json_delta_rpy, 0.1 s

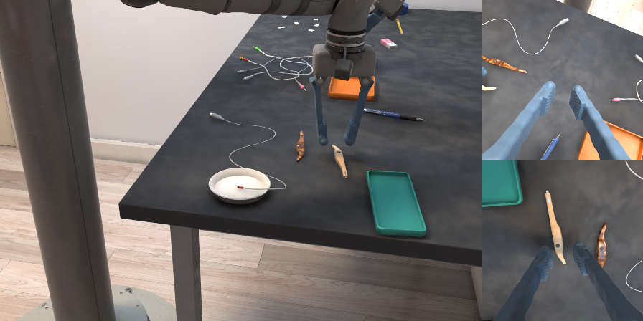R 601 94 39, 0 0 -100, -89 -46 0, 30. L 529 260 135, -53 -31 -79, -50 87 0, 22. Camera 870 -792 487, -40 78 -48, 89 46 0

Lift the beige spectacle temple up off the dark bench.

{"right": {"position": {"x": 1.3, "y": -0.6, "z": -1.6}, "rotation": {"roll": 0.0, "pitch": 0.0, "yaw": -0.3}}}
